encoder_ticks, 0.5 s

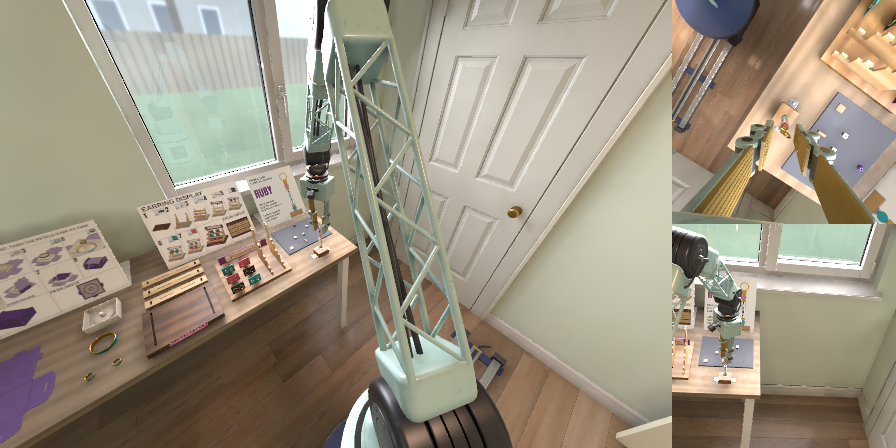R joints 23 38 105 0 37 -139, 725 -291 166, 0 0 -100, 89 45 0, 36. Torso joints 146. Base. Camera 48 156 790, 62 -50 -60, -62 -78 0
2305,2485,3244,2045,2465,463,36,146,0,0,2048

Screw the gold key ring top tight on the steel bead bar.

2305,2485,3245,2044,2464,172,15,146,0,0,2048
